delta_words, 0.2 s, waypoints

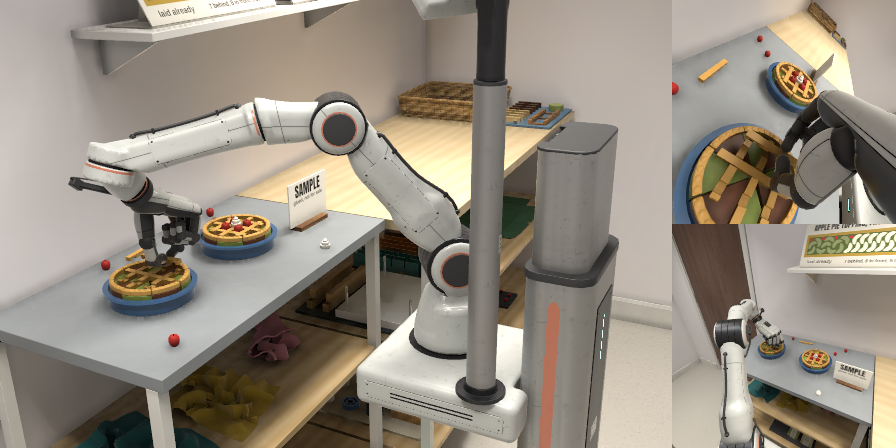R -367 636 1490, 3 100 3, 47 -4 88, 0, tips 25 52 154, 26 80 156, 10 64 89, -15 61 79, -31 59 72. Base. Camera 1564, -1 35 94, 100 4 0

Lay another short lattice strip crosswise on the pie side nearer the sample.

R left 7 down 7 near 2 tipnear 1 cw 1 open 1t501507497i501494497m500500500r500500500l501500500 B500500500
